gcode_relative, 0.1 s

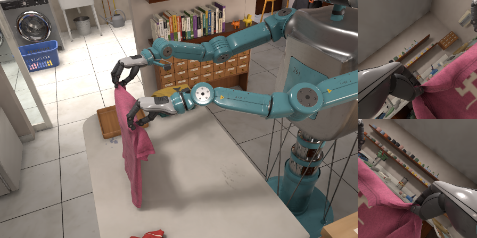R 797 -214 384, 63 14 -76, 76 9 64, 0, tips 18 45 122, 18 57 126, 4 51 124. L 800 46 383, 63 -15 -77, -76 10 -64, 0, tips 16 -45 122, 17 -58 125, 3 -52 123. Base. Camera 875 715 899, -24 -75 -61, -93 36 -7

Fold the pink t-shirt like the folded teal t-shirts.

T1 G91 G1 X-10.1 Y-0.5 Z-12.5
T2 G91 G1 X-9.8 Y1.1 Z-12.4
